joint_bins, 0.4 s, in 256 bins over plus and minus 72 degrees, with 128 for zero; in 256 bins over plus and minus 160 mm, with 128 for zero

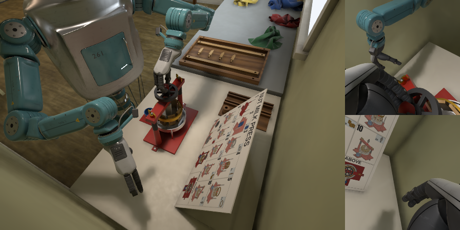R joints 60 31 -49 96 24 -93 60, 593 -216 934, 0 -1 -100, 94 -33 0, 96, tips 15 -12 123, 21 105 124, 4 106 125. L joints 77 36 -60 114 79 -74 1, 447 55 1029, 2 -2 -100, -34 94 -2, 14, tips 14 -31 124, 22 -61 125, 4 -61 125. Torso joints 300. Base. Camera 857 -245 1482, -50 39 -78, 67 74 -6

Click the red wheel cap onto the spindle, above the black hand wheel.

128 128 128 128 128 128 128 255 128 128 128 128 128 128 128 128 128 126 128 127 128 126 130 127 2 128 128 128 128 128 128 128 128 128 128 128 128 128
